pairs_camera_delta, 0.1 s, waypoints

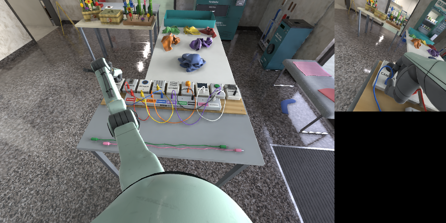R -355 -179 937, -17 59 79, 18 -77 61, 0, tips 22 43 128, 25 68 129, 8 53 83, -13 49 74. Base. Camera 678, 0 -63 -77

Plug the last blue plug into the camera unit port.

position x=+0 y=+0 z=+1 grip=+12 thumb thumb_x=+0 thumb_y=-9 thumb_z=+1 index index_x=-2 index_y=+9 index_z=+1 middle middle_x=+0 middle_y=+0 middle_z=+5 ring ring_x=+0 ring_y=-1 ring_z=+6 | base forward=+0 left=+0 turn_left=-0.1
